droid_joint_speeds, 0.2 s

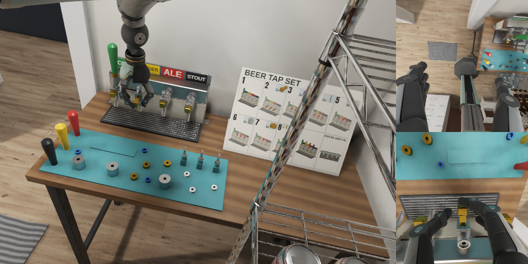R joints 87 35 -117 75 -60 6 39, 592 -278 135, 0 3 -100, -6 100 3, 40, tips 0 -28 145, 23 2 143, 0 30 147, -23 34 146. L joints 143 19 -128 93 -71 48 -115, 536 145 543, 0 0 -100, 0 -100 0, 126, tips 0 76 145, 23 -74 147, 0 -74 147, -23 -74 147. Torso joints 898. Base. Camera -111 -552 671, 75 5 -66, 17 -98 12

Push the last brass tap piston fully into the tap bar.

[-0.03, -0.18, -0.01, -0.38, -0.01, 0.16, -0.15, 0.68, 0.000, 0.000, 0.000, 0.000, 0.000, 0.000, 0.000, 0.000, 0.000, 0.000, 0.000, 0.000, 0.00, 0.00, 0.00, -0.01, 0.00, 0.00, 0.00, 0.00, 0.000, 0.000, 0.000, 0.000, 0.000, 0.000, 0.000, 0.000, 0.000, 0.000, 0.000, 0.000, 0.000, 0.000, 0.000, 0.00]
